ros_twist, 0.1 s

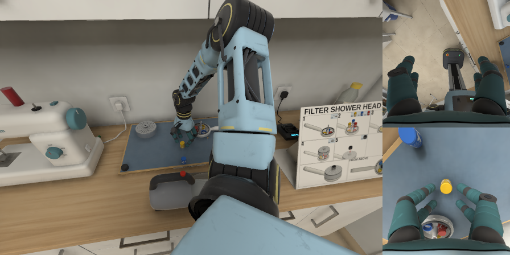R 338 -511 40, 1 4 -100, 100 -1 0, 37, tips 19 -27 131, 19 27 131, -19 27 131, -19 -27 131. L 519 147 431, 0 0 -100, 0 -100 0, 112, tips 19 66 131, 19 -66 131, -19 -66 131, -19 66 131. Base. Head -64 40. Camera 91 -78 533, 33 -69 -64, -90 -44 0

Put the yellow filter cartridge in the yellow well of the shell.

right_twist: {linear: {x: 0.000, y: 0.000, z: 0.000}, angular: {x: 0.00, y: 0.00, z: 0.00}}
right_gripper: {position: 0.038}
right_thumb: {thumb_x: 0.000, thumb_y: 0.000, thumb_z: 0.000}
right_index: {index_x: 0.000, index_y: 0.000, index_z: 0.000}
right_middle: {middle_x: 0.000, middle_y: 0.000, middle_z: 0.000}
right_ring: {ring_x: 0.000, ring_y: 0.000, ring_z: 0.000}
left_twist: {linear: {x: 0.000, y: 0.000, z: 0.000}, angular: {x: 0.00, y: 0.00, z: 0.00}}
left_gripper: {position: 0.112}
left_thumb: {thumb_x: 0.000, thumb_y: 0.000, thumb_z: 0.000}
left_index: {index_x: 0.000, index_y: 0.000, index_z: 0.000}
left_middle: {middle_x: 0.000, middle_y: 0.000, middle_z: 0.000}
left_ring: {ring_x: 0.000, ring_y: 0.000, ring_z: 0.000}
cmd_vel: {linear: {x: 0.000, y: 0.000}, angular: {z: 0.00}}
head: {pan: 0.00, tilt: 0.00}
